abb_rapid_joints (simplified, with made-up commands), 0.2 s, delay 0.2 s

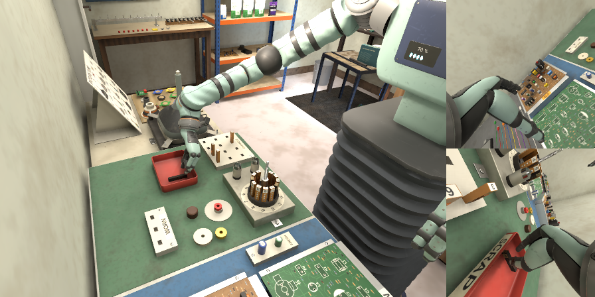R joints 35 42 -32 58 113 -64 -91, 548 -296 39, 42 0 -91, 1 100 0, 7, tips 13 26 105, 13 54 106, 6 37 59. L joints 54 83 -44 139 88 -95 100, 397 243 317, 0 0 -100, -100 0 0, 81, tips 13 10 103, 18 -89 104, 3 -90 105. Torso joints 329. Base. Camera 715 301 562, -36 -72 -59, -90 43 2
T_ROB_R: MoveAbsJ [35.0,41.8,-32.0,58.2,112.7,-63.9,-90.7], v10, fine, tool0;
T_ROB_R: g_MoveTo 7.0;
T_ROB_R: Set_thumb [12.6,25.5,104.9];
T_ROB_R: Set_index [12.6,53.7,105.8];
T_ROB_R: Set_middle [5.6,36.6,58.9];
T_ROB_L: MoveAbsJ [53.9,82.9,-43.6,139.4,87.7,-94.6,100.3], v10, fine, tool0;
T_ROB_L: g_MoveTo 80.6;
T_ROB_L: Set_thumb [12.8,10.3,103.3];
T_ROB_L: Set_index [17.8,-89.1,104.3];
T_ROB_L: Set_middle [3.4,-89.6,105.2];
Set_torso [329.5];
Set_base [0.0,0.0,0.0];

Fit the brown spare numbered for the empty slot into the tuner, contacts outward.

T_ROB_R: MoveAbsJ [38.1,49.2,-33.4,65.6,124.8,-82.0,-91.4], v200, fine, tool0;
T_ROB_R: g_MoveTo 8.9;
T_ROB_R: Set_thumb [12.6,23.5,104.9];
T_ROB_R: Set_index [12.5,54.3,105.8];
T_ROB_R: Set_middle [5.6,37.1,61.9];
T_ROB_L: MoveAbsJ [54.1,83.0,-43.5,139.3,88.0,-94.7,100.2], v10, fine, tool0;
Set_torso [328.1];
